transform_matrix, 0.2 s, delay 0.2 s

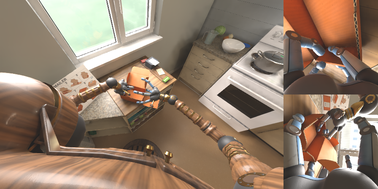R 561 174 128, 11 99 -11, 71 0 71, 195, tips 0 -113 178, 104 0 181, 0 104 181, -114 2 177. L 587 339 31, 45 -8 -89, -83 -39 -39, 16, tips 0 1 178, 35 0 132, 1 -35 129, -34 0 132. Base. Camera 99 21 816, 52 16 -84, 30 -96 0
right matrix: -0.699 0.706 0.110 0.561 0.155 0.000 0.988 0.174 0.698 0.708 -0.110 0.128; gripper: 0.195; thumb: 0.000 -0.113 0.178; index: 0.104 0.000 0.181; middle: 0.000 0.104 0.181; ring: -0.114 0.002 0.177
left matrix: 0.317 -0.835 0.451 0.587 -0.918 -0.390 -0.077 0.339 0.240 -0.389 -0.889 0.031; gripper: 0.016; thumb: 0.000 0.001 0.178; index: 0.035 0.000 0.132; middle: 0.001 -0.035 0.129; ring: -0.034 0.000 0.132
base: 0.000 0.000 0.000

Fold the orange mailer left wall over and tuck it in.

right matrix: -0.697 0.709 0.106 0.561 0.146 -0.004 0.989 0.177 0.702 0.705 -0.101 0.128; thumb: 0.000 -0.112 0.178; ring: -0.108 0.000 0.179
left matrix: 0.306 -0.846 0.437 0.584 -0.917 -0.385 -0.105 0.336 0.257 -0.368 -0.894 0.031; gripper: 0.009; thumb: 0.000 -0.002 0.178; middle: 0.000 -0.029 0.143
